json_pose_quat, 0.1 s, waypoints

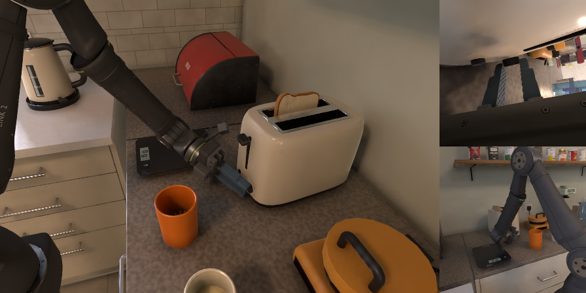R 540 31 40, 58 -75 -31, 3 -35 93, 23. Camera 368 -362 471, 23 77 -59, 96 -28 1
{"arm": {"position": [0.540, 0.031, 0.040], "rotation": [0.537, 0.786, 0.187, 0.243], "gripper": 0.023}}

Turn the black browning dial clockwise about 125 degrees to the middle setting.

{"arm": {"rotation": [0.493, 0.814, 0.180, 0.250], "gripper": 0.013}}
